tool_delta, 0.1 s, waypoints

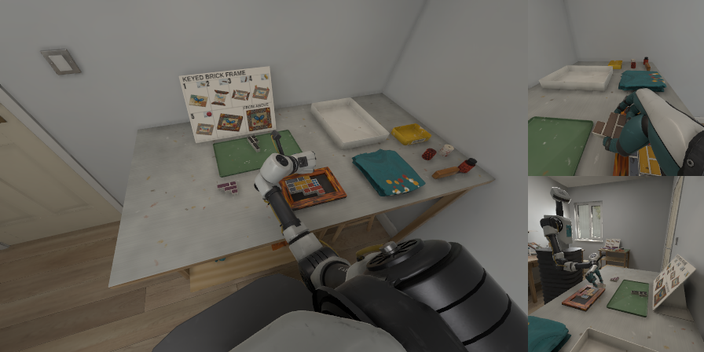R 156 564 559, 8 74 67, 98 -20 10, 30, tips 15 15 124, 15 75 125, 6 45 62, -10 43 56, -22 42 51. Base. Camera 663, 1 77 64, 100 -1 0

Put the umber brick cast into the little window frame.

R459543498514500499484t501522496i502480495m500500500r501499500l500500500 B500500500
